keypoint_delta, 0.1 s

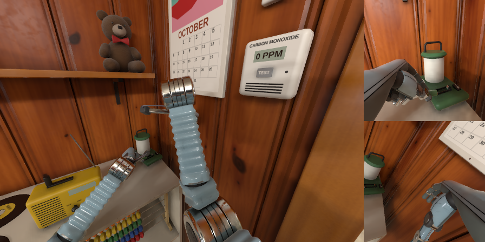R 2 213 438, 0 100 0, 16 0 99, 108, tips 16 23 126, 25 155 127, 7 155 127, -11 156 122, -28 156 103. L -227 416 570, 40 79 46, 61 14 -78, 0, tips 17 -77 127, 17 -101 127, 7 -72 69, -10 -65 58, -22 -62 50. Camera 491, 0 32 95, 100 0 0

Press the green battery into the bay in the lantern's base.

R500500500 L501507527519483511510485515t500491497i501509498m500501498r500500500l501500500
